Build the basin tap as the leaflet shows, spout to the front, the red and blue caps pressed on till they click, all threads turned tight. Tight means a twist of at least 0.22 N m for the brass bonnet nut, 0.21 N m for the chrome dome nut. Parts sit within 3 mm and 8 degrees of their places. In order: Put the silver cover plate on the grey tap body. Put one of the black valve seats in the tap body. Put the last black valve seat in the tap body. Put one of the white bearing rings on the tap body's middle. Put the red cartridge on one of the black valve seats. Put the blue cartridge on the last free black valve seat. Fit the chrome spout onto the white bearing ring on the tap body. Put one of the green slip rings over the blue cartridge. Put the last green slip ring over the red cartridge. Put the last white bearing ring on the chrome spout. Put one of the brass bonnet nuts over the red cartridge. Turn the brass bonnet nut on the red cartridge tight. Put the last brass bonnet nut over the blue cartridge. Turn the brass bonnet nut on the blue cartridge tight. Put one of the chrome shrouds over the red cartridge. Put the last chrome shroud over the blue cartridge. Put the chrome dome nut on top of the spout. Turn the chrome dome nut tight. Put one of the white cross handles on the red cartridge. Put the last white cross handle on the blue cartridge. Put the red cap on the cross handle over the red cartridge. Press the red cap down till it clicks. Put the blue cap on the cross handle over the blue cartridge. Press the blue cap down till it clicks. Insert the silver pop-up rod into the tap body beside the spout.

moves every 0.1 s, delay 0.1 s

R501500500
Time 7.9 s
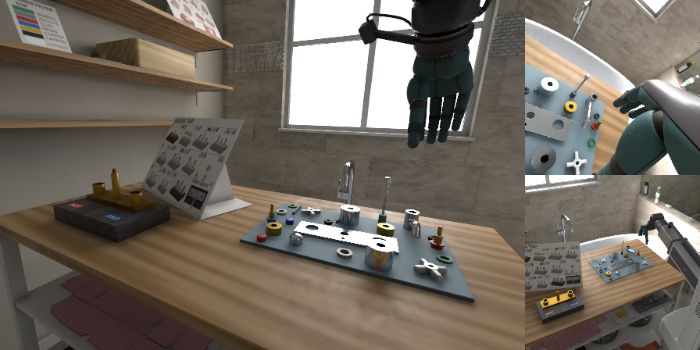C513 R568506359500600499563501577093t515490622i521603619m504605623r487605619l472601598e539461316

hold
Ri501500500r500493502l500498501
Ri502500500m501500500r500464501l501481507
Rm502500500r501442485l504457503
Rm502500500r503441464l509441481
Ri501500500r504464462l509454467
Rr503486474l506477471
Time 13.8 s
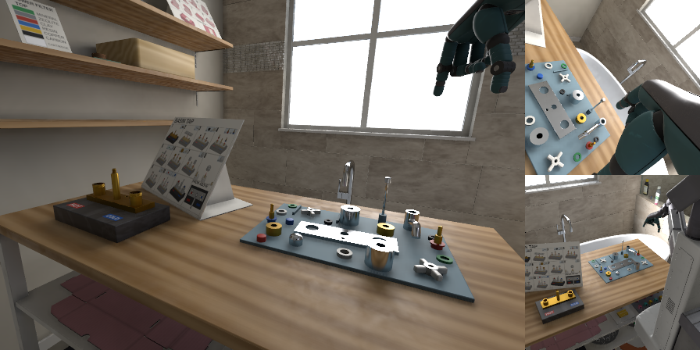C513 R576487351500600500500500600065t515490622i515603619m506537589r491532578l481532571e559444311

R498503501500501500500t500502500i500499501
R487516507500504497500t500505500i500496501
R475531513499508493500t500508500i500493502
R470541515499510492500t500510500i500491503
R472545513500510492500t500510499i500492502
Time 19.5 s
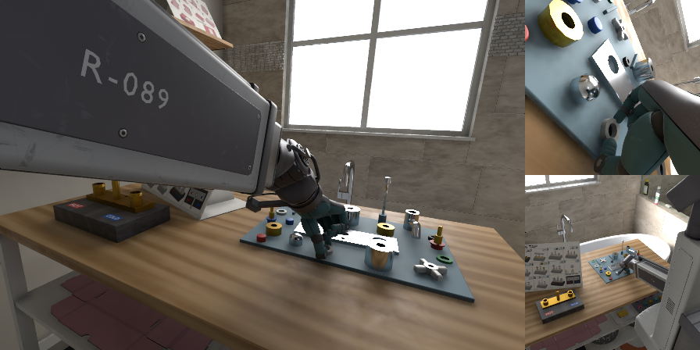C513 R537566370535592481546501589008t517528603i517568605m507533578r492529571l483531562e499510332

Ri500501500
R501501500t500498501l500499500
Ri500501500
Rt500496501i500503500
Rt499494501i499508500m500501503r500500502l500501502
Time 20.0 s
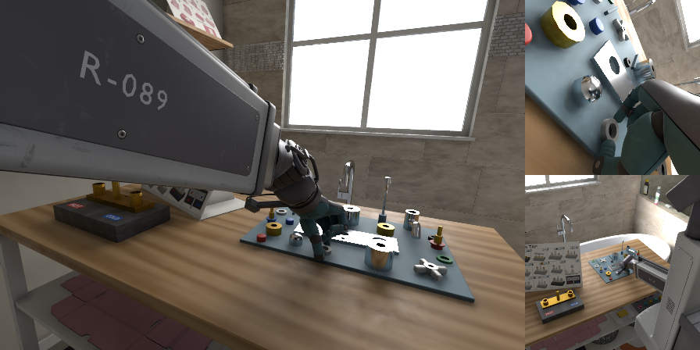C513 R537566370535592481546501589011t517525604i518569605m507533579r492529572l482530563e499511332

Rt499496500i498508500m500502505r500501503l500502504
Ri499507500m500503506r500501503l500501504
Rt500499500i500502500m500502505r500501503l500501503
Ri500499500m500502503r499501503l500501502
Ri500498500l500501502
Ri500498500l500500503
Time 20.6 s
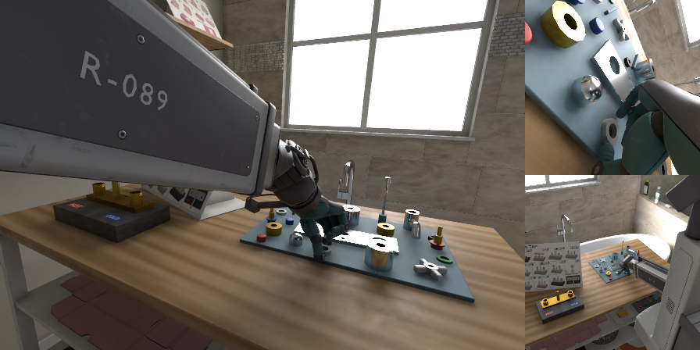C513 R537566370535592481546501589020t517521605i517576605m507536586r491531578l482532569e499511332

Rl500500503
Rl500500502
hold
R501500500
R501497500
R502492501t500501499i500499500
R504483503502499502500t500501500
R507478506504499505500t500503499i500497499m500499499r500500498l501500500
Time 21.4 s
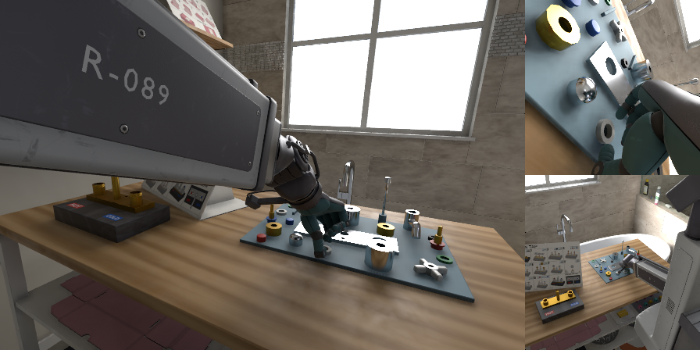C513 R538564370535592481546501589019t517522605i517575605m507536586r491531578l482532570e499509332

R513481511506498510500t500501499i500499500m499500501r501500500l500500501
R518488515509497514500t501500500
R521492517510497515500t500502500i500497500m500500499r500500498l501500500
R521494517510497515500t500501500i500499500m500501500r499500500l500501501
R519501516509497513500
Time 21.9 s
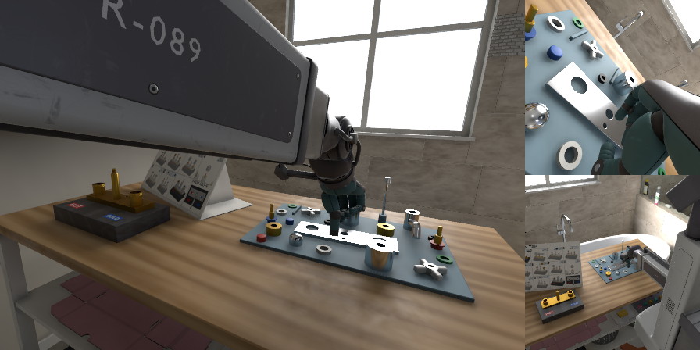C513 R545556378514599496542497591016t517524604i517572605m506536586r492531578l482532570e513502333

R515507513508498511500t500503499i500497499m500499498r500499498l501500499
R508507507t500501500i500499500m500500501r500500499l501500500
R503503502502500502500t500502499i500497499m500499499r500499497l501500499
Rt500499501i500500501m500501502r500500501l500500501
hold
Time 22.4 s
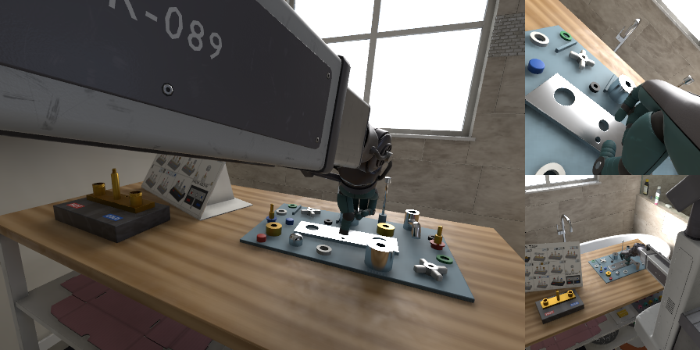C513 R550558382501600506540494591013t517525604i517571605m506536586r491531578l482532570e525504334

R500501500r500500501
R500507500t500499500
R501513501
R501515501500499500500
R500515500
R501511500
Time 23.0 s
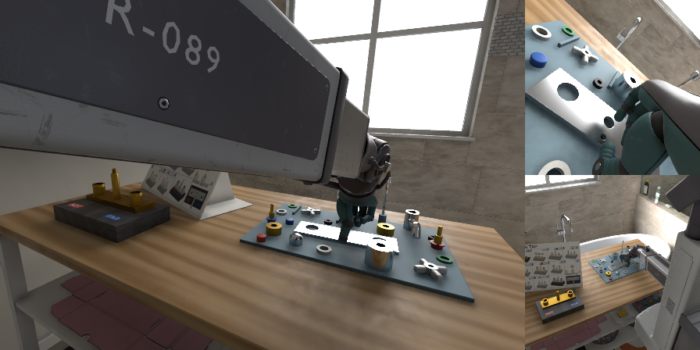C513 R549562383501600506540494592015t517524604i517571606m506536587r491531578l482532570e526508334

R501506501
R500505500
R500505500
R501505500
R501504500
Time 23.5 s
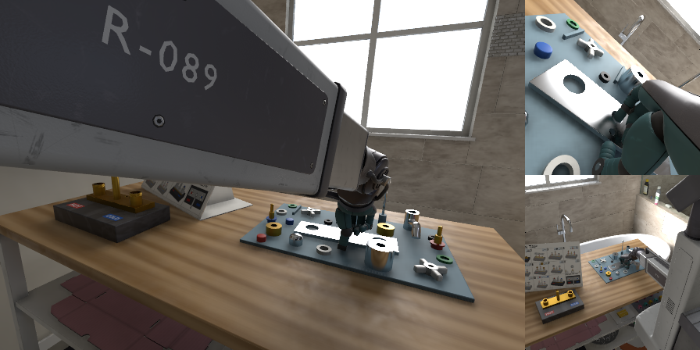C513 R549567383501600506539494592015t517524604i517571606m506536587r491531578l482532570e526512334

hold
Rt500503501i500496500
R501502501t501504501i501495500
Ri500497500
R501502501500500500500t501504500i500501499
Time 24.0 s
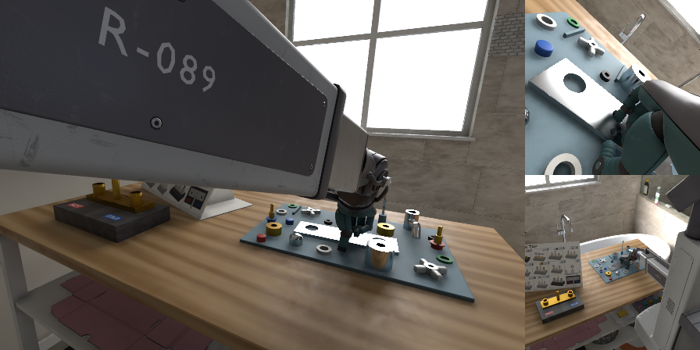C513 R549567382501600506539494592012t517526604i518568606m506536587r491531578l482532570e526512334

hold
hold
Rt500506498i501492497m500499498r500500498l501500499
Rt501513495i503484493m500498496r500499496l501500497
Rt502519492i504480489m500498496r500499496l502499496
R501502501m500498496r500499496l502500496
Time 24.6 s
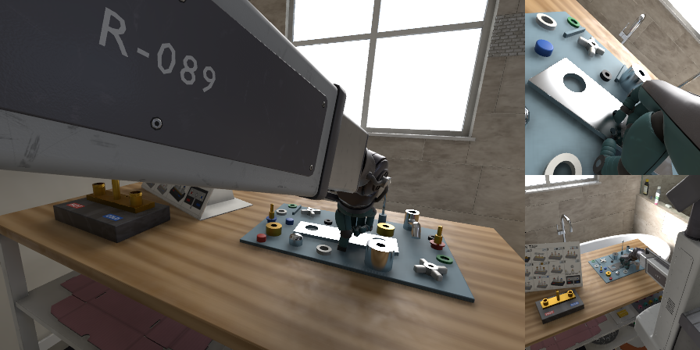C513 R549567382501600506540494592008t517527604i519564603m506535583r491530576l482531567e526512334

R501501501t502521490i503484492m500498496r500499496l502500496
R501498501m500499496r500499496l501499496
R501493501m500499496r500499496l501499496
R501488501t502520488m500499496r500499496l501499496
R501485500i503482490m500499496r500499496
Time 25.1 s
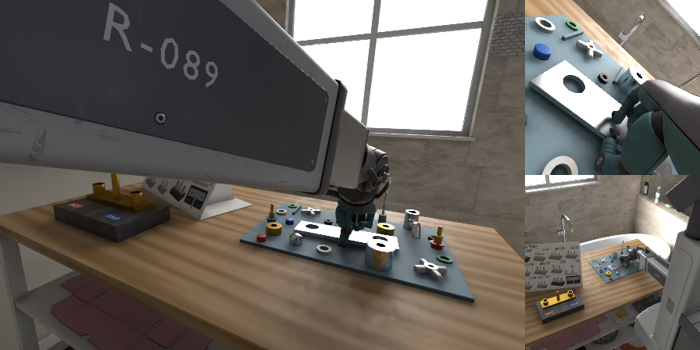C513 R549564383501600506539494592005t518529604i518566605m506533577r492529570l484530560e526509334

R500484500t502519489i504481488m501499496r500499496l500500498
R495477501500497500500t502517491i502480487m501499496r500500496
R486466503500492500500t503518492i502478486m500500497r500500496l500501499
R479457504500488500500
R477454504500486500500m500501498r500500497l500501499
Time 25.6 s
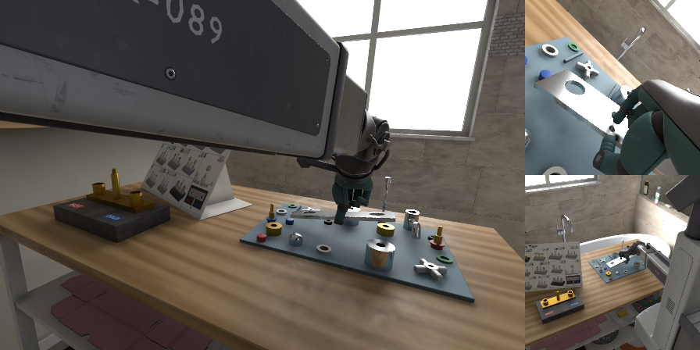C513 R544548384501600506529494595004t519530604i517567606m507532572r492528566l483531557e523496334

R476454504500485501500
R476454504501485501500t500520489m500500498r500501497
R476454504501486501500
R476454504500486501500
R476453505500485501500
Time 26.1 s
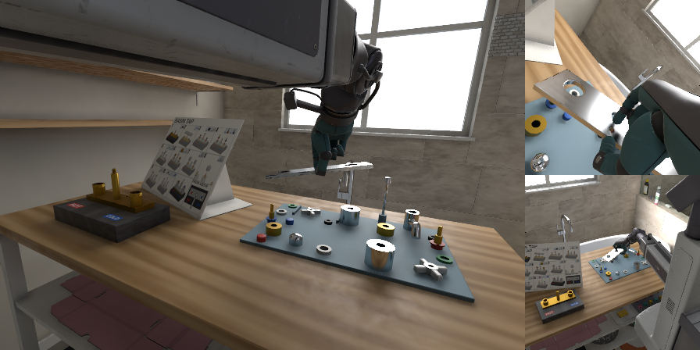C513 R530523386499600507503493600004t519530604i518566606m507532570r492529564l483531556e518476335

R476453505500485501500
R475455505500485501500
R473457506500485500500
R468462507501485501500
R461470509500484501500
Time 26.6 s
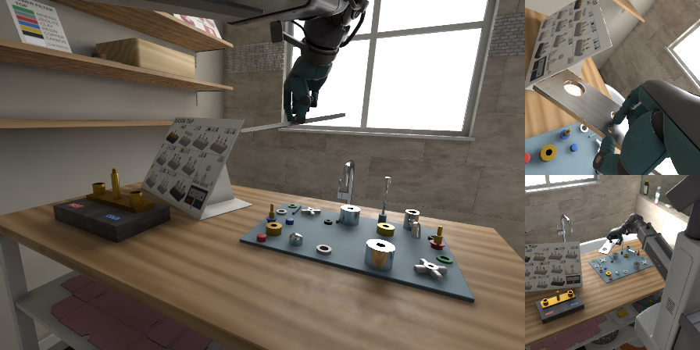C513 R517501389498600506478493597004t519530604i518566606m507532570r492529564l483531556e515459338

R455480511500484501500
R451489513500484501500
R451496514500485501500
R450499514501486501500
R450499512501486501500
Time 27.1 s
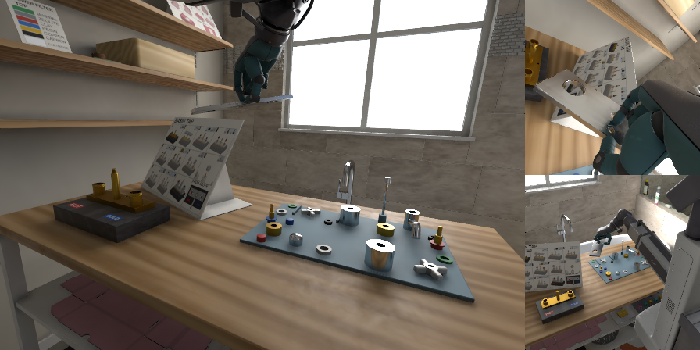C513 R488493396496600506449493586004t519530604i518566606m507532570r492529564l483531556e498451349

R450499509500485501500
R450499507500485501500
R448500505500486501500
R449500504500486501500
R449501503501485501500
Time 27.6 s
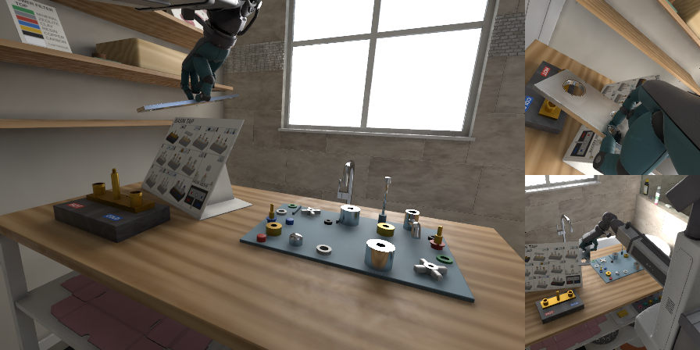C513 R463493400495600504429493571004t519530604i518566606m507532570r492529564l483531556e484451356

R452509503501484501500
R456521503500483501500
R465533503500483502500
R476543503500484501500t499520489i505479485
R485549503500485501500
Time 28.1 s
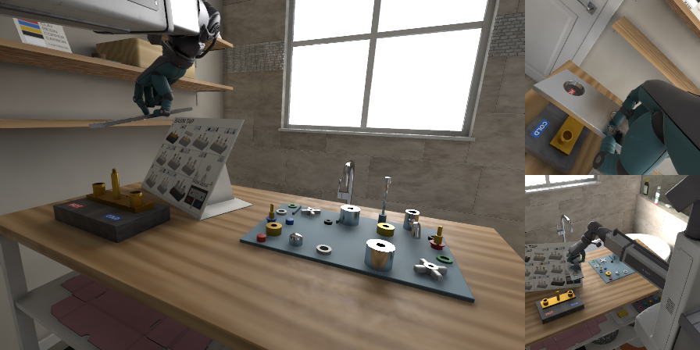C513 R438507402493600503410492543004t519530604i518566606m507532570r492529564l483531556e466462367

R489551502500486501500
R490551501500486501500
R490550502500486500500
R492546502500487500500
R494539501500490500500
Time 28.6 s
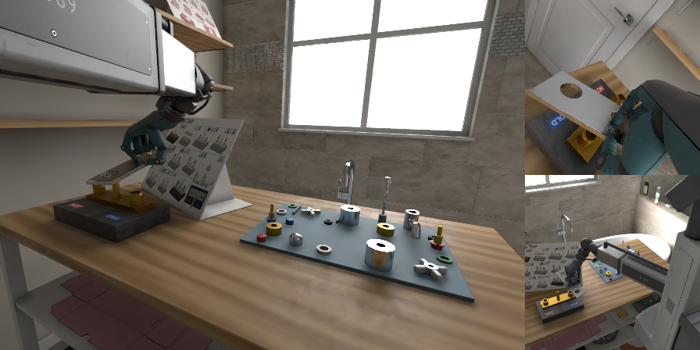C513 R432534403492600500402492518004t517530604i518566606m507532570r492529564l483531556e462485376

R496527500501494500500
R499511500
hold
hold
hold
